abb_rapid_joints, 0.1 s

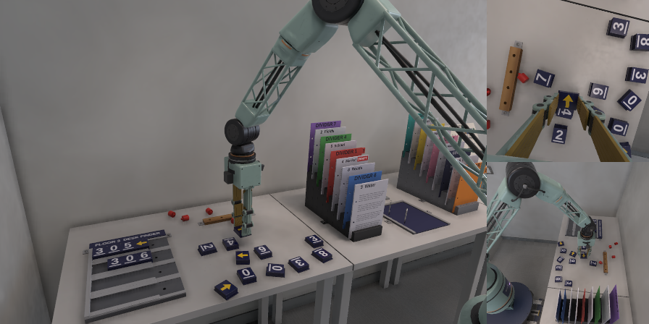R joints -10 40 104 0 36 110, 784 133 72, 0 0 -100, -98 17 0, 49. Torso joints 16. Base. Camera -17 749 639, 75 -58 -31, -61 -79 0
MoveAbsJ [-10.1,39.9,103.8,-0.2,36.2,110.3], vmax, fine, tool0;
g_MoveTo 48.5;
Set_torso [16.4];
Set_base [0.0,0.0,0.0];

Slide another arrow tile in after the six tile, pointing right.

MoveAbsJ [-14.0,41.7,99.5,-0.2,38.8,115.2], vmax, fine, tool0;
g_MoveTo 39.2;
Set_base [0.0,-0.1,0.0];
